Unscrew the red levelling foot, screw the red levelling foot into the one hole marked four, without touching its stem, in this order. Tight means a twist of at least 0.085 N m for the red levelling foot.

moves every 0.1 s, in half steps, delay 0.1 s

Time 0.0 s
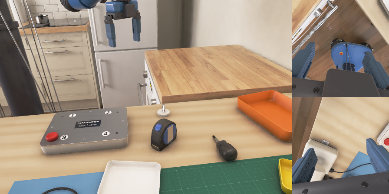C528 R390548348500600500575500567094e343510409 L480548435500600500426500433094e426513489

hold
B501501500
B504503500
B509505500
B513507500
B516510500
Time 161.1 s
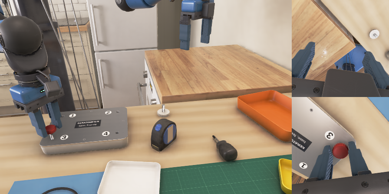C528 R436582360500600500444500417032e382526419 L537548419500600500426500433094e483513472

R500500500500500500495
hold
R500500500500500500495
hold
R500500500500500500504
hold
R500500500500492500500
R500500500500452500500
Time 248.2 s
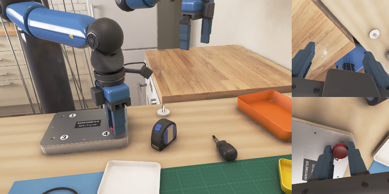C528 R477585364500600500542500409029e412511406 L537548419500600500426500433094e483513472

R500500500500608500500
R500500500500600500510
R500500500500562500508
R500500500500520500500
hold
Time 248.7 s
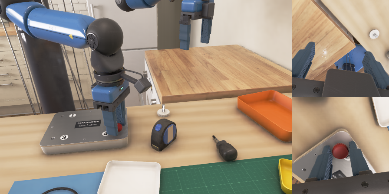C528 R477585364500600500464500407039e411511406 L537548419500600500426500433094e483513472

hold
hold
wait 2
R500498502500454500500
R500498500500408500500
R498500500500394500500
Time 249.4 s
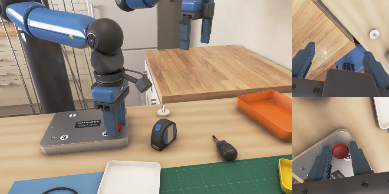C528 R477585364500600500479500402037e412511406 L537548419500600500426500433094e483513472

R498500500500392500500
R500500500500392500500
R500500500500392500500
R500498500500392500500
R500498502500392500500
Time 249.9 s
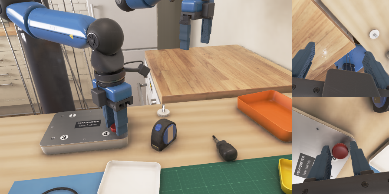C528 R477585364500600500573500432037e412511406 L537548419500600500426500433094e483513472

R498500502500392500500
R498500500502392500500
R500498500502392500500
R500498500500392500500
R500500500500394500500
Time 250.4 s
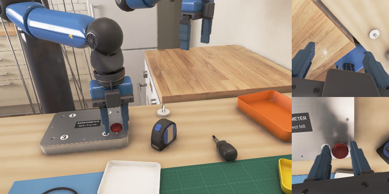C528 R477585364500600501595500530037e411511406 L537548419500600500426500433094e483513472

R500500500500394500500
R500498500500392500500
R498498500500392500500
R500500500500392500500
R500500500500392500500
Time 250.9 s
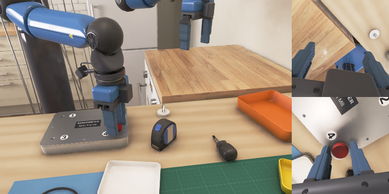C528 R477585364500600500523500597037e411511406 L537548419500600500426500433094e483513472

R500498500500392500500
R500498500500392500500
R500500500500392500500
R500500500500392498500
R498498500500392498500
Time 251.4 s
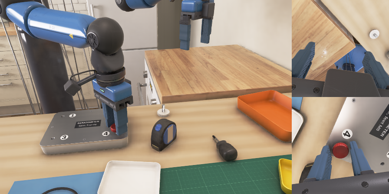C528 R477585364499600500427499568037e412511406 L537548419500600500426500433094e483513472

R498498500500392500500
R500500500500392500500
R500500500500392500495
R500500502500392500500
R500498502500400500495
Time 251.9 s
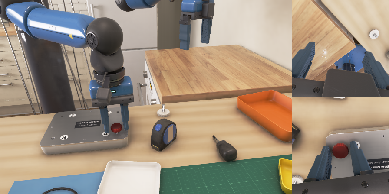C528 R477585364500600500404500471037e411511406 L537548419500600500426500433094e483513472

R500498500500440500500
R498500500500480500495
hold
R500500500500500500495
hold
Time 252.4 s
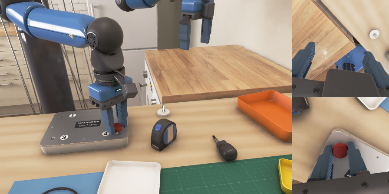C528 R477585364500600500429500430029e411511406 L537548419500600500426500433094e483513472

R500500500500502500495
hold
R500500500500500500504
hold
R500500500500508498500
